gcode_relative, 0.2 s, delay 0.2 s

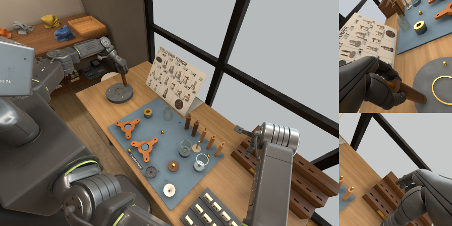R 519 -441 335, 0 0 -100, 100 0 0, 81, tips 13 -10 103, 18 89 104, 3 90 105, -11 90 102, -24 88 86. L 590 420 146, 0 1 -100, -38 92 1, 18, tips 13 -24 104, 20 -56 105, 5 -55 105, -9 -36 47, -18 -35 43. Base. Camera 126 -377 820, 48 39 -78, 65 -76 3

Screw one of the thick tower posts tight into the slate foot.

T2 G91 G1 X0.0 Y0.0 Z0.0 A0.0 B0.1 C1.0 S3.5
T2 M100 (thumb) 0.3 9.2 3.2
T2 M100 (index) 1.0 -5.2 1.3
T2 M100 (middle) 0.3 -4.5 1.1
